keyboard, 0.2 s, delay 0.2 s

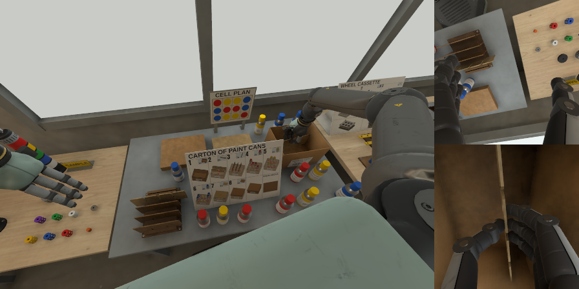R 409 706 577, -4 100 8, -29 -9 95, 0, tips 0 -10 145, 23 7 147, 0 7 147, -23 7 147. L -450 429 173, 0 100 -1, -98 1 18, 126, tips 0 76 145, 23 -74 147, 0 -74 147, -23 -74 147. Base. Camera 804, 0 79 61, 100 0 0

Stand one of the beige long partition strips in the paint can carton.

R> d1 f4 w1 e1
